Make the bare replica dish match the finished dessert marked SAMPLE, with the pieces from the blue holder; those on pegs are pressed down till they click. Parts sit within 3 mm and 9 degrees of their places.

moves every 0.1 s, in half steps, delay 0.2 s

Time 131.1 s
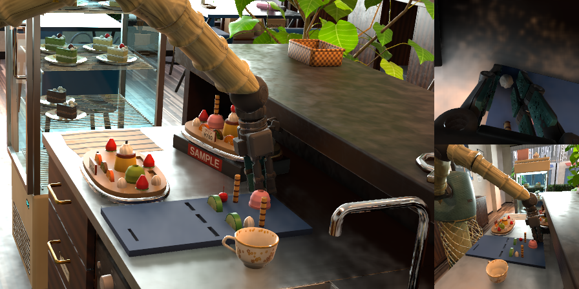C518 R539655642523597508536499407027e452532573

R500498500502500500481
hold
hold
hold
hold
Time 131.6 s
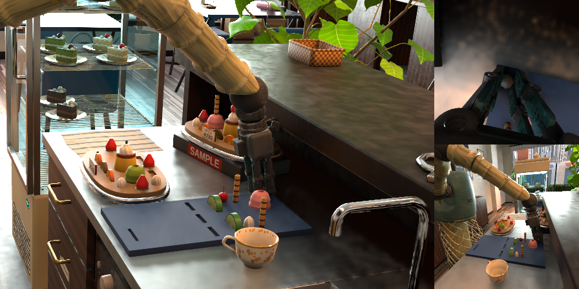C518 R539655642523597509536500407019e452532572

hold
R498496500
R492486501
R483478506500502500500
R460474518500504500500
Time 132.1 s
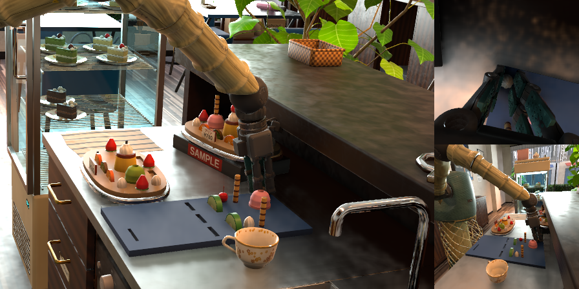C518 R539655642523597509536500407018e451532572

R438474531498506500500
R423476541498510500500e473440536
R413478546500510500500e469440543
R410484549500510502500e466440549
R412486548498510502500e467446555
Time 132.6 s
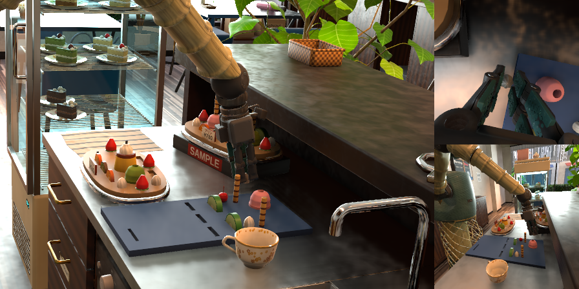C518 R526649648524597507531499405018e446520577

R412488550498510502500e466448561
R412490550500510500500e463450566
R410492551500510500500e459452568
R412492550500510502500e457458570
R412492552500512502500e455460571
